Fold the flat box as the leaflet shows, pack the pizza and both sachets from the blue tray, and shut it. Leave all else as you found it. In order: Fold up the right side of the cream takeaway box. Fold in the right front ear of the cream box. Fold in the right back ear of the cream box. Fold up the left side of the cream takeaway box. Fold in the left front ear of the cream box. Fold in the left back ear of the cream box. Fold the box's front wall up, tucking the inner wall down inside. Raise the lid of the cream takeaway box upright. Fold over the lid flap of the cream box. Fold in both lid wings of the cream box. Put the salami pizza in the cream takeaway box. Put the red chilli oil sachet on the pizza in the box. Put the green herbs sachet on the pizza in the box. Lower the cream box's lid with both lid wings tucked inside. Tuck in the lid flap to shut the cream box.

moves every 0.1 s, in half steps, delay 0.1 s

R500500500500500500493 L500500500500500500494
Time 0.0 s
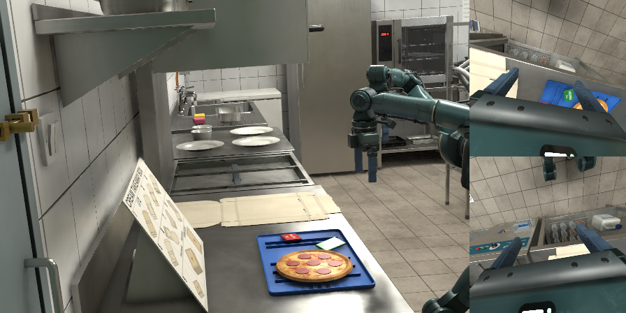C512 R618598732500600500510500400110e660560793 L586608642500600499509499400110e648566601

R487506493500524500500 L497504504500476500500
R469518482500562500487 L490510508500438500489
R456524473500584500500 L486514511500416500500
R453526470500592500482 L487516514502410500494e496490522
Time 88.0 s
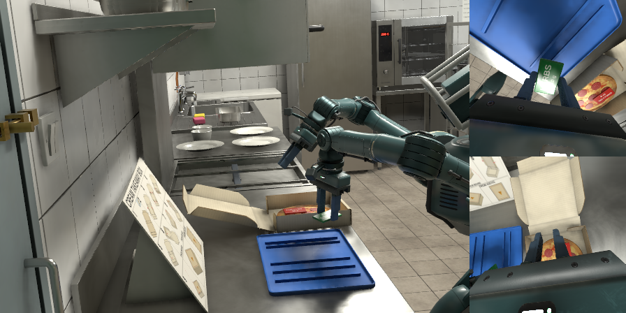C512 R529602673434574488487505599022e604575743 L555628622494599510447488584043e595573550

B498465500
B497464500
B497464500
R502500500 B497464500
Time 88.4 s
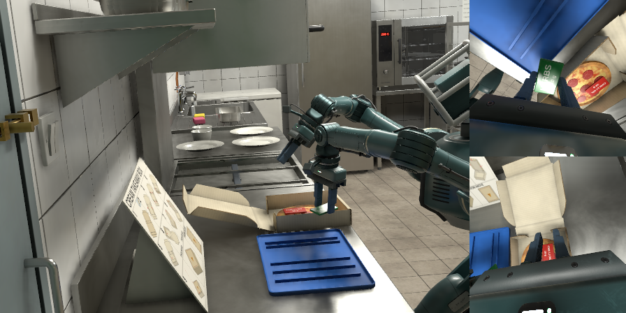C512 R529602689434574488487505599022e604575759 L556628639494599510447488584043e596573566

B497464499
B497465499
B497467500
B498470500
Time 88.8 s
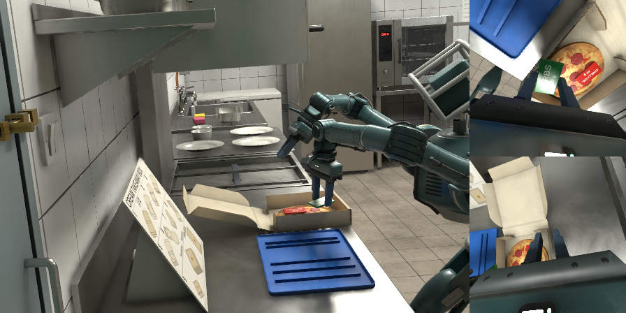C512 R530602705434574488488505599022e605575775 L556628655494599510447488584043e596573582

B498473500
B498476500
B498479500
B499483500
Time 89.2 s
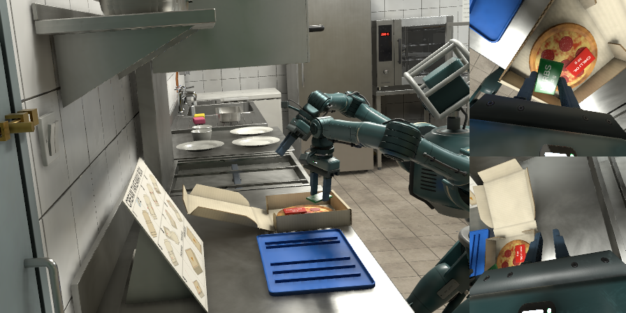C512 R530602716434574488488505599022e605575786 L556628666494599510447488584043e596573593

L500500500 B499488500
B499492500
hold
hold
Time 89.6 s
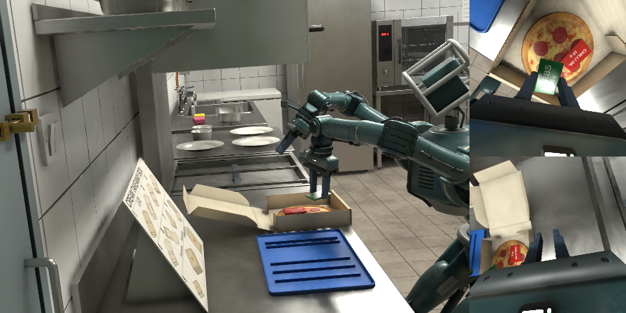C512 R530602720434574488488505599022e605575790 L557628670494599510447488584043e596573597

hold
R462516485489496496500 L502514492492532498500
R425534469475492493500 L501530484485562495500
R409542464471490490500 L499540484485564495500
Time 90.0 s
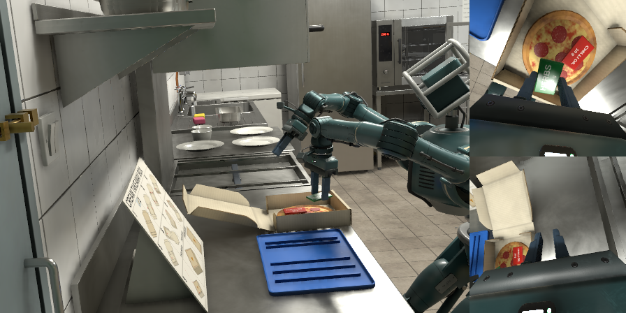C512 R522606716437574479485514598022e601578787 L557631668497600506468494595043e595576598

R413538465471490492500 L500538488488552498500
R413536463471490492500 L502540492492530498500
R411538464471490492500 L501542496496510499515
R411540464471490492500 L500528498
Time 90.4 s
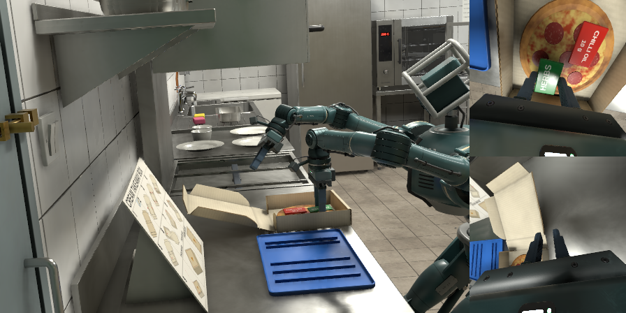C512 R505613709443573461480534592022e593585781 L557639666500600500493500600043e592579598

R415540463473492493500 L500508500
R431548458478494496500
R452556456486496497497 L502494500502500502509
R469552461492498500496 L513462498500500512500
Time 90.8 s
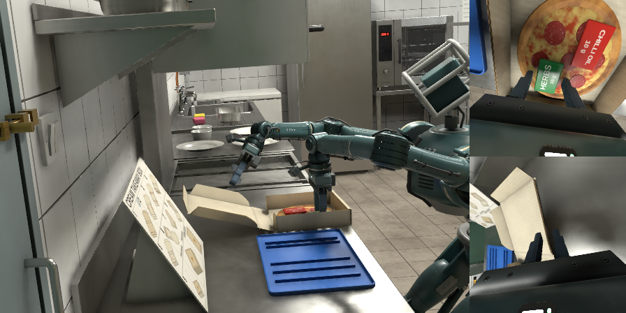C512 R489623701450567445477551583022e582597768 L557641666500600500493500600062e592581598

R485540471498500502500 L525432495498498522513
R495520483 L540442493497498524500
L549470491498500520517
L551490490499500516500e531472476
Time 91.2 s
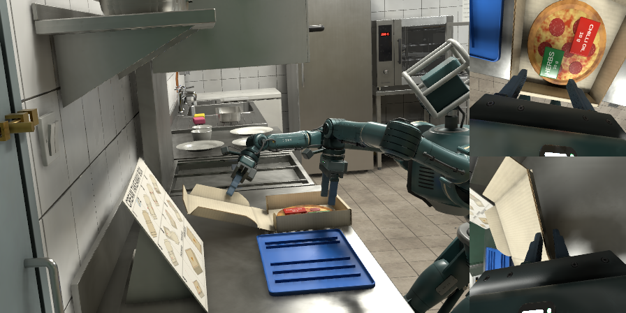C512 R485630695450566444477552582018e579602761 L565630664483598499492500600088e599572593

R500500502500500500497 L551500491499500516508
L538516493500500510500
R500500500500500500497 L519528496499500504500
L506520499
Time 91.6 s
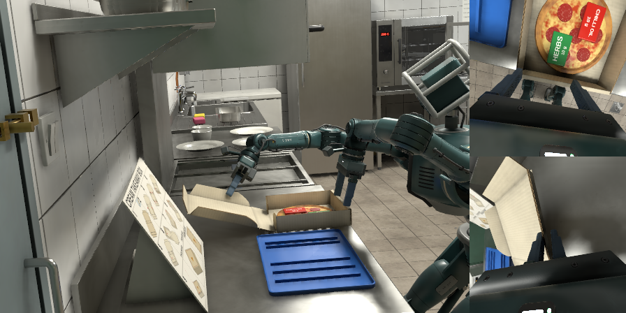C512 R485630695450566444477552582012e579602761 L573632662474596498492500600096e603570590

R500500500500500500497
L502510500
R500502500500500500497
hold
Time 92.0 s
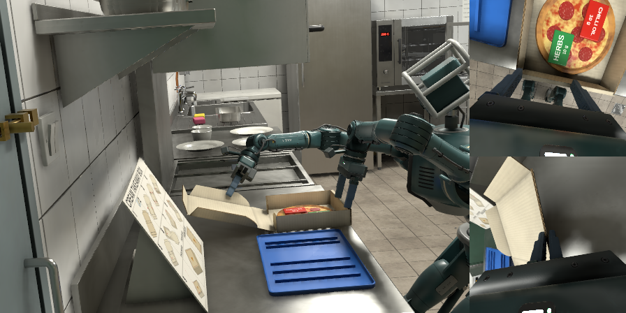C512 R486630695450566444477552582004e579602761 L573632662473596497492501600096e602569590

hold
R518472503509486508500
R538442505518474514500
R554432504523470517500
